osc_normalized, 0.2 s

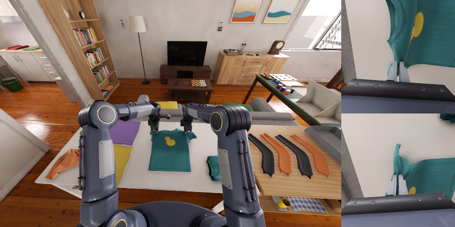R 585 -77 959, 6 0 -100, -100 -4 -6, 3. L 580 134 959, 6 0 -100, -100 -4 -6, 5. Base. Camera 58 5 1596, 75 4 -66, 5 -100 0

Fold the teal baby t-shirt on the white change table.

[-0.041, 0.004, 0.176, 0.004, -0.038, 0.039, 1.00, -0.072, 0.004, 0.173, 0.008, -0.039, 0.041, 0.87, 0.000, 0.000, 0.000]
